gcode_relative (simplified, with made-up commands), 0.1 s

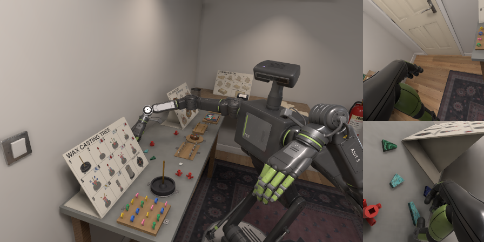R 546 -523 26, 19 -15 -97, 65 76 1, 18, tips 17 24 106, 17 70 108, 6 43 74, -10 40 66, -22 39 59. L 428 389 360, 1 0 -100, -100 -1 -1, 96, tips 15 12 123, 21 -106 124, 4 -106 125, -13 -107 122, -28 -104 102. Base. Camera 875 681 736, -43 -81 -40, -89 44 7

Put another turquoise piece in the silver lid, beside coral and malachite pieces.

T1 G91 G1 X0.4 Y-0.2 Z-1.7 A0.0 B0.0 C0.0 S17.4
